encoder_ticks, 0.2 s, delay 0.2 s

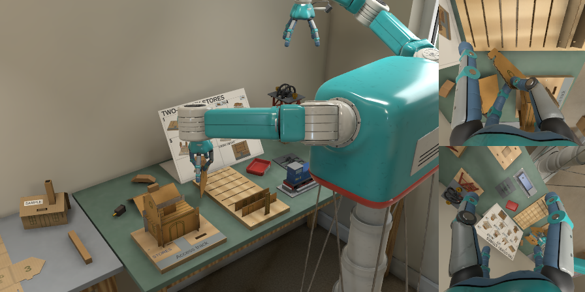R joints 105 46 -57 81 109 -116 -24, 445 -150 539, 0 0 -100, 0 100 0, 126, tips 0 -73 123, 72 0 123, 0 72 123, -72 0 123. L joints 73 50 -84 80 -90 71 -96, 519 261 146, -2 -2 -100, -77 -63 3, 0, tips 0 5 123, 80 0 120, 0 -6 123, -79 0 121. Torso joints 537. Base. Camera -515 1062 931, 67 -57 -47, -66 -75 -2
3242,2569,1400,2975,3289,732,1772,126,0,-73,123,72,0,123,0,72,123,-72,0,123,2874,2612,1094,2956,1021,2859,953,0,0,5,123,80,0,120,0,-6,123,-79,0,121,537,0,0,2048

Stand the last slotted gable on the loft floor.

3243,2573,1402,2985,3293,732,1779,126,0,-73,123,72,0,123,0,72,123,-72,0,123,2875,2617,1094,2968,1018,2857,960,0,0,-3,118,85,0,117,0,5,116,-78,0,121,537,-15,0,2048
